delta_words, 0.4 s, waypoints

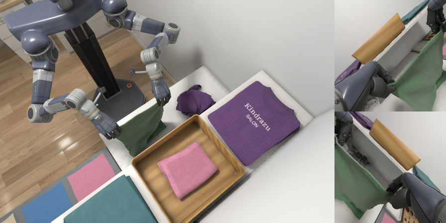R -242 933 273, 20 97 -16, 76 -25 -59, 0, tips 15 43 122, 22 57 125, 4 56 125, -13 51 122, -27 53 109. L -40 935 418, 9 97 -24, -32 25 91, 0, tips 16 -35 125, 20 -50 125, 5 -49 126, -13 -47 122, -27 -49 109. Base. Camera 1286, 0 93 37, 100 0 0

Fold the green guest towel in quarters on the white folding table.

R left 25 down 32 away 36 tipaway 2 ccw 1 tipleft 2t503516493i499488496m500495498r500501500l500501500 L left 24 down 32 away 35 tipaway 3 cw 1 tipleft 1 open 1t501477491i500514495m500506497r500500500l500500500 B500500500
